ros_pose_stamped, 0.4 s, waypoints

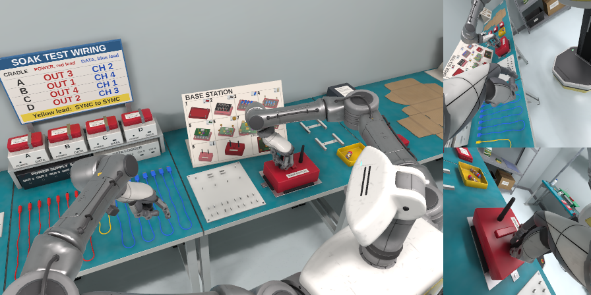R 600 -254 82, 0 0 -100, -89 -45 0, 8, tips 16 36 134, 26 61 136, 7 61 135, -11 44 71. L 512 322 231, 0 14 -99, -6 99 14, 0, tips 27 -85 102, 31 -119 131, 6 -44 70, -11 -41 63. Base. Camera -113 455 998, 65 -40 -65, -54 -84 -1
right_pose: {position: {x: 0.5998, y: -0.2541, z: 0.0818}, orientation: {x: 0.851, y: -0.524, z: 0.000, w: 0.003}}
right_gripper: {position: 0.0082}
right_thumb: {thumb_x: 0.0162, thumb_y: 0.0364, thumb_z: 0.1342}
right_index: {index_x: 0.0257, index_y: 0.0606, index_z: 0.1360}
right_middle: {middle_x: 0.0069, middle_y: 0.0611, middle_z: 0.1352}
right_ring: {ring_x: -0.0111, ring_y: 0.0436, ring_z: 0.0713}
left_pose: {position: {x: 0.5118, y: 0.3217, z: 0.2308}, orientation: {x: -0.032, y: 0.997, z: 0.072, w: 0.003}}
left_gripper: {position: 0.0000}
left_thumb: {thumb_x: 0.0272, thumb_y: -0.0853, thumb_z: 0.1023}
left_index: {index_x: 0.0312, index_y: -0.1188, index_z: 0.1309}
left_middle: {middle_x: 0.0056, middle_y: -0.0436, middle_z: 0.0703}
left_ring: {ring_x: -0.0106, ring_y: -0.0411, ring_z: 0.0633}
base: {forward: 0.0000, left: 0.0000, turn_left: 0.000}

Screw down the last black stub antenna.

right_pose: {position: {x: 0.6002, y: -0.2537, z: 0.0818}, orientation: {x: 0.816, y: -0.577, z: 0.000, w: 0.004}}
right_gripper: {position: 0.0000}
right_thumb: {thumb_x: 0.0176, thumb_y: 0.0495, thumb_z: 0.1312}
right_index: {index_x: 0.0241, index_y: 0.0536, index_z: 0.1338}
right_middle: {middle_x: 0.0069, middle_y: 0.0560, middle_z: 0.1331}
right_ring: {ring_x: -0.0111, ring_y: 0.0436, ring_z: 0.0660}
left_pose: {position: {x: 0.5120, y: 0.3212, z: 0.2309}, orientation: {x: -0.031, y: 0.997, z: 0.070, w: 0.000}}
left_thumb: {thumb_x: 0.0273, thumb_y: -0.0855, thumb_z: 0.1026}
left_index: {index_x: 0.0312, index_y: -0.1190, index_z: 0.1309}
left_middle: {middle_x: 0.0063, middle_y: -0.0433, middle_z: 0.0696}
left_ring: {ring_x: -0.0105, ring_y: -0.0402, ring_z: 0.0641}
base: {forward: -0.0007, left: 0.0001, turn_left: 0.000}
